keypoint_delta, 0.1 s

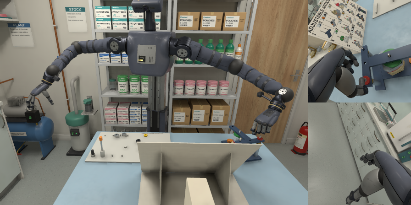R -675 430 1024, 0 100 0, -70 0 -71, 96, tips 15 -12 123, 21 106 124, 4 106 125, -13 107 122, -28 104 102. L 514 469 776, -1 100 0, 87 1 48, 19, tips 17 -22 107, 17 -70 107, 6 -44 67, -10 -41 59, -21 -40 53. Base. Camera 615, 0 37 93, 100 -1 0

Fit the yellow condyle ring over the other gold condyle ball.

R500500500t500500500 L456479500503500503496500498t500500500i500499500m500500506r500500505l500501504 B500500500
